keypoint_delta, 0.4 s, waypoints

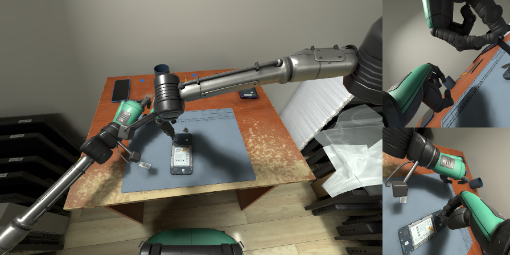R -68 410 291, 24 97 -3, -60 17 78, 0, tips 15 36 125, 21 47 122, 4 51 123, -9 33 67, -19 34 62. L -161 435 407, 24 63 74, -37 76 -53, 11, tips 17 -29 106, 18 -65 108, 7 -44 74, -10 -40 66, -21 -39 60. Base. Head 0 44. Camera 1257, 0 80 60, 100 0 0

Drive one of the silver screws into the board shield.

R500500502498501495501501497t499505499i500499499m500499500r500499501l501500500 L500500500498504498502497503t500501500i500500500m500500500r500500500l500500500 B500500500 E500500
